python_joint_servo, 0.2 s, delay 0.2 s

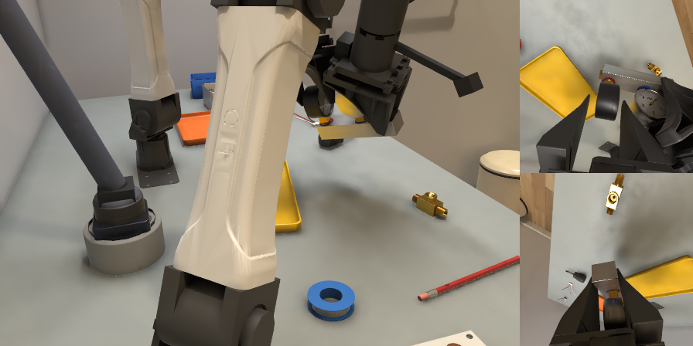R joints 44 25 73 62 75 -86, 391 21 129, 5 40 -91, -73 -61 -31, 32. L joints 45 -1 98 71 87 -99, 311 96 157, 10 -18 -98, 58 -79 20, 49. Camera 39 -570 351, 23 88 -41, 96 -27 -4
right.servo_j([0.769, 0.439, 1.282, 1.090, 1.314, -1.502])
right.gripper.move(0.032)
left.servo_j([0.785, -0.014, 1.712, 1.247, 1.513, -1.725])
left.gripper.move(0.049)

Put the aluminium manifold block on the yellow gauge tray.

right.servo_j([0.771, 0.439, 1.282, 1.090, 1.314, -1.502])
right.gripper.move(0.022)
left.servo_j([0.803, -0.070, 1.707, 1.220, 1.511, -1.527])
